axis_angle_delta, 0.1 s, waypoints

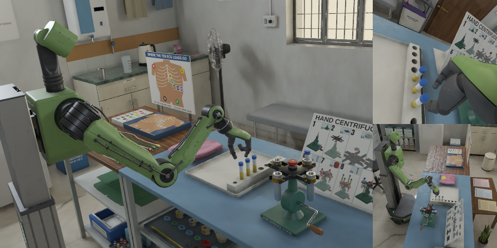R 636 -270 148, 0 0 -100, 94 -35 0, 16, tips 15 25 124, 15 69 126, 6 43 74, -10 40 66. Base. Camera -236 -1354 791, 48 81 -33, 84 -54 -10

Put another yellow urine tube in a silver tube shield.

position: 0.1 0.4 -2.0; rotation: -0.09 -0.04 -1.00 1.5; gripper: 1.2; thumb: 0.0 0.4 0.0; index: 0.0 -0.6 -0.1; middle: 0.0 0.0 0.0; ring: 0.0 0.0 0.0
base: 0.0 0.0 0.0
